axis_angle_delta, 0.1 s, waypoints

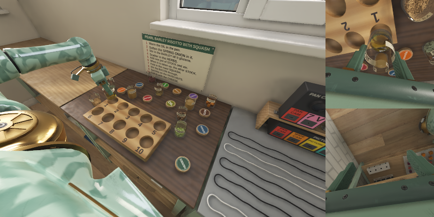R 29 -605 729, 0 -1 -100, -1 100 -1, 110. L 369 599 936, 20 -8 -98, 38 93 0, 55. Base. Head 40 45. Camera 154 52 1312, 54 45 -71, 64 -77 0

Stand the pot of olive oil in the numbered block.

right position: -0.1 0.0 0.0; rotation: 0.69 0.28 -0.67 0.8
left position: 0.0 -0.1 -2.9; rotation: 0.62 0.54 -0.57 0.5; gripper: 4.0
base: 0.0 0.0 0.0
head: -0.6 0.1
